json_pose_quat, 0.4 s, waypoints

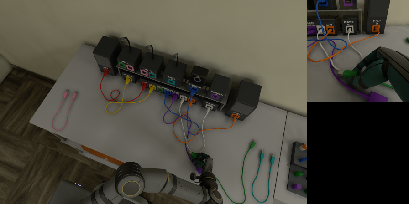R 478 -326 11, 30 64 -70, 91 -42 1, 3, tips 13 28 105, 13 50 105, 6 37 56. Base. Camera 233 -233 1000, 39 17 -91, 37 -93 -1
{"arm": {"position": [0.478, -0.326, 0.011], "rotation": [0.204, -0.777, -0.498, -0.326], "gripper": 0.003, "thumb": [0.013, 0.028, 0.105], "index": [0.013, 0.050, 0.105], "middle": [0.006, 0.037, 0.056]}, "base": [0.000, 0.000, 0.000]}

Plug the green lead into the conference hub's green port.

{"arm": {"position": [0.478, -0.327, 0.028], "gripper": 0.000, "thumb": [0.014, 0.043, 0.100], "index": [0.015, 0.036, 0.100], "middle": [0.006, 0.038, 0.054]}}
